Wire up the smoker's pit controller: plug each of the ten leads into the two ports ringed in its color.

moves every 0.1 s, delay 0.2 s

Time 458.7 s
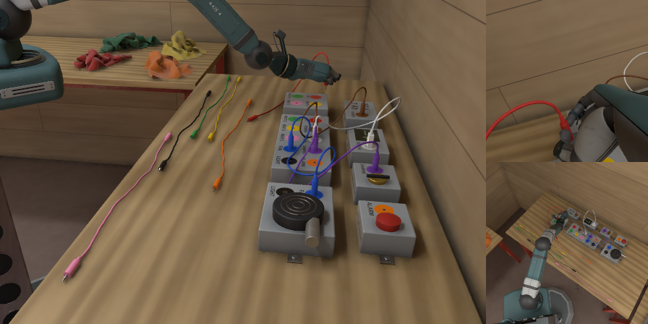C527 R559594559551553567582494443001t517535606i519558608m506545562e443513524

hold
R500500500
R498501502
R495502506502500501500
R491503511503500501500
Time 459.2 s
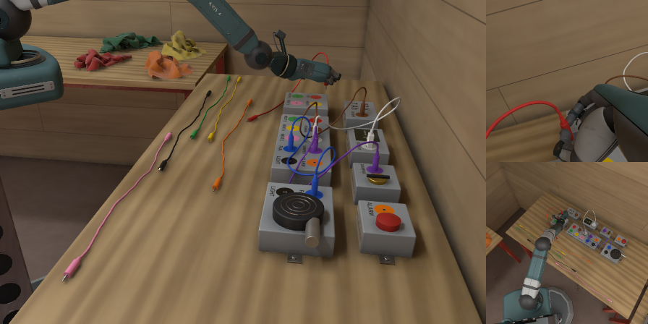C527 R559594559551553567582494443001t517536606i519558607m506545563e443513524

R487506515504499502500
R487510515503499502500
R493513509
R497514503
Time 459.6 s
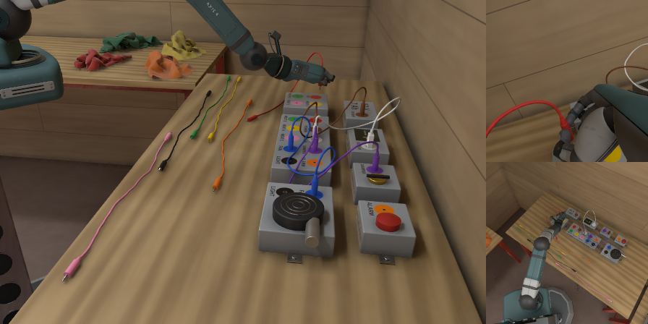C527 R555596563549551570582498443001t517536606i519558607m506545563e442512526

R500510501501500500500
R500506501
R500505501
R500505500
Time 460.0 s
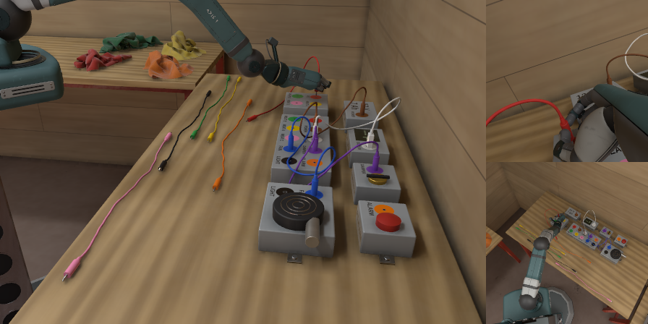C527 R554601565549551571582499443001t517536606i519558607m506545563e443515527

R500505500
R500503500
hold
Rt501504499i500495498
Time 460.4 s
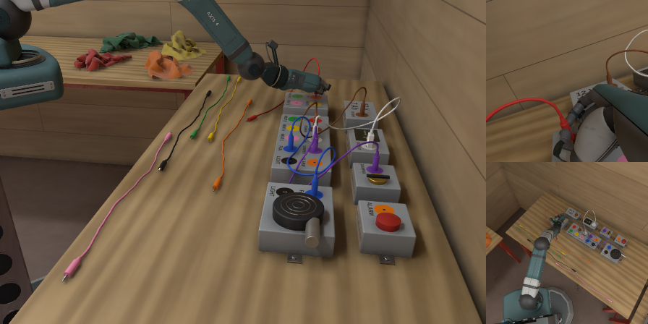C527 R553603565549551571583499444001t518536606i519558607m506545563e443517527

Rt501505498
Rt501506497i501494497
Rt501507497i501493496
Rt501508497i502492496m500500499
